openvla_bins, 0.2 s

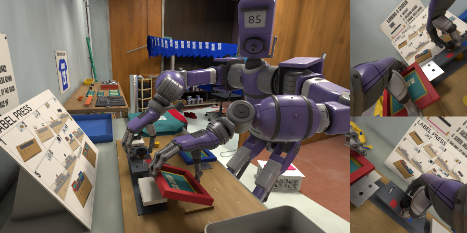R -112 112 651, -3 96 28, -90 9 -42, 45, tips 16 16 124, 24 76 125, 7 77 125, -10 40 66. L -1 147 505, -36 93 6, 88 32 35, 96, tips 16 20 119, 21 -110 122, 4 -109 125, -12 -109 120. Base. Camera 390, 3 -96 -29

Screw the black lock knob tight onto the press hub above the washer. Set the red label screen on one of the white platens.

128 127 128 128 128 128 121 128 128 128 128 128 128 128 128 128 128 128 128 128 128 128 128 128 128 255 128 128 128 128 128 128 128 128 128 128 128 128 128 128 128
